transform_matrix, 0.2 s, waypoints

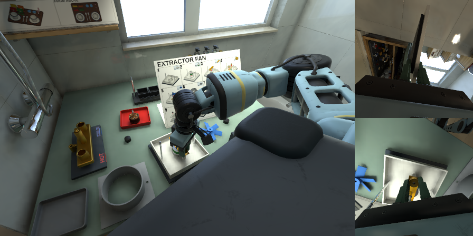R 345 -289 68, 0 0 -100, -33 95 0, 23. L 210 387 23, 87 -50 0, 1 1 100, 16. Base. Head -39 43. Camera 93 -52 556, 57 -46 -69, -63 -78 0
right matrix: -0.945 -0.327 -0.003 0.345 -0.327 0.945 -0.001 -0.289 0.004 0.000 -1.000 0.068; gripper: 0.023
left matrix: 0.496 0.005 0.869 0.210 0.869 0.006 -0.496 0.387 -0.008 1.000 -0.002 0.023; gripper: 0.016
base: 0.000 0.000 0.000
head: -0.678 0.757

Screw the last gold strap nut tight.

right matrix: -0.990 0.138 -0.004 0.346 0.138 0.990 0.000 -0.288 0.004 0.000 -1.000 0.069; gripper: 0.000
left matrix: 0.495 -0.002 0.869 0.211 0.869 0.008 -0.495 0.387 -0.006 1.000 0.005 0.024; gripper: 0.000
